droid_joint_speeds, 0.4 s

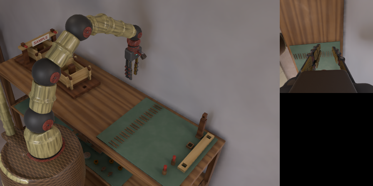R joints -1 20 25 76 1 58 -87, 679 12 1059, 1 1 -100, 100 -5 1, 44. Torso joints 249. Base. Camera -433 -887 2161, 60 45 -66, 63 -77 5

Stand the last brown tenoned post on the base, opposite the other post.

[0.35, 0.12, -0.06, -0.14, -0.01, 0.09, -0.37, 0.67, 0.000, 0.000, 0.000, 0.000]
